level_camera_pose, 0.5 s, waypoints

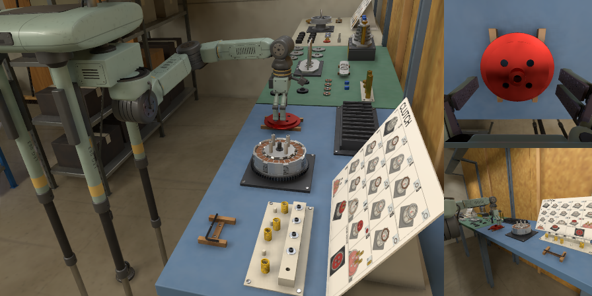R 183 553 1235, 0 100 0, -30 0 -96, 120. Base. Camera 605, -4 49 87, 100 8 0
R546638559500600500470500404120 B500500500

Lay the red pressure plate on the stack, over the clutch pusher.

R546645559500600500471500404120
